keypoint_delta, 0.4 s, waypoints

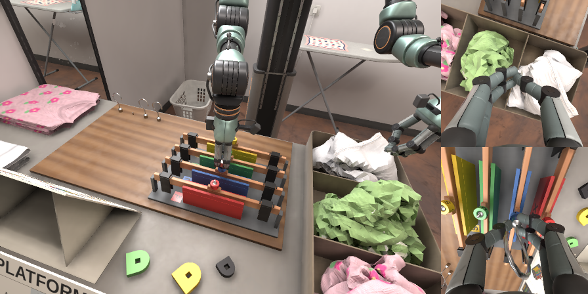R 32 432 458, 0 100 0, -7 0 -100, 3, tips 0 -11 145, 12 13 146, -12 7 145. L 460 350 444, -42 91 1, 3 1 100, 0, tips 0 6 144, 12 -3 146, -12 -3 146. Base. Camera 1397, 4 64 76, 100 -6 0

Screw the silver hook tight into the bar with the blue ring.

R503500499515500487487501513t500515493i500485494m500492497 L501500500499500500499500500t500500500i500501500m500501500 B500500500
